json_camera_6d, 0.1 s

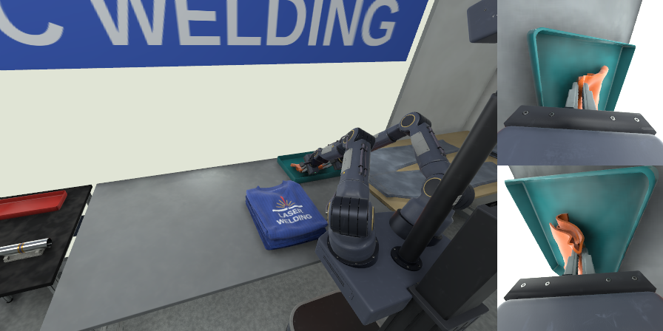R 479 4 1434, -49 37 79, 23 93 -29, 7. L 338 25 1394, -21 34 91, -23 -93 30, 7. Base. Camera 1614, 3 -84 -54
{"right": {"position": [0.479, 0.004, 1.434], "rotation": [0.843, -0.040, 0.536, 0.229, 0.929, -0.291], "gripper": 0.007}, "left": {"position": [0.338, 0.025, 1.394], "rotation": [-0.950, 0.144, -0.277, -0.227, -0.928, 0.296], "gripper": 0.007}, "base": [0.000, 0.000, 0.000]}

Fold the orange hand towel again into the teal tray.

{"right": {"position": [0.477, -0.012, 1.432], "rotation": [0.843, -0.045, 0.536, 0.228, 0.932, -0.281], "gripper": 0.004}, "left": {"position": [0.336, 0.010, 1.393], "rotation": [-0.950, 0.146, -0.276, -0.226, -0.931, 0.286], "gripper": 0.005}, "base": [0.000, 0.000, 0.000]}
